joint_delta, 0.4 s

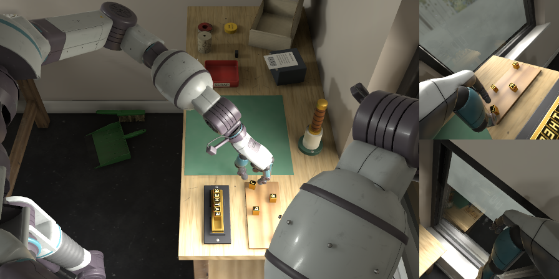R joints 97 48 -60 94 -114 92 -141, 756 -276 590, 0 0 -100, 100 0 0, 119, tips 21 -14 152, 30 130 154, 6 130 155. L joints 57 50 -75 107 40 -50 37, 623 135 62, -1 -1 -100, -88 48 1, 15, tips 22 -33 153, 23 -84 155, 9 -54 92. Torso joints 566. Base. Camera 344 -610 1244, 12 61 -78, 98 -18 1

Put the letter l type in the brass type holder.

R500500500501500500500500t500500500 L486490500483482511505499t500500500i500500500m500500500 B500500500
